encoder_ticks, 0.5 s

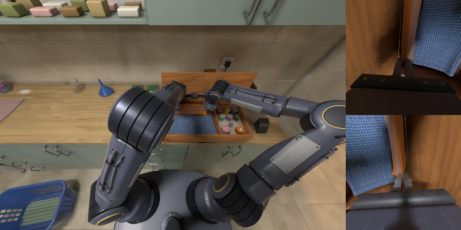R joints 41 39 67 107 -78 61 -35, 526 -199 122, 44 1 -90, 90 0 44, 6. L joints -66 50 -49 94 8 35 -67, 526 -15 122, 44 1 -90, -90 0 -44, 8. Torso joints 505. Base. Head 0 53. Camera 47 -1 651, 61 0 -80, 0 -100 0
2516,2496,2815,3262,1163,2737,1651,6,1295,2619,1492,3116,2145,2448,1285,8,505,0,0,2048,2049,2647

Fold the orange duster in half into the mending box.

2546,2470,2829,3321,1160,2715,1684,7,1257,2607,1482,3173,2142,2420,1303,8,505,0,0,2048,2049,2647
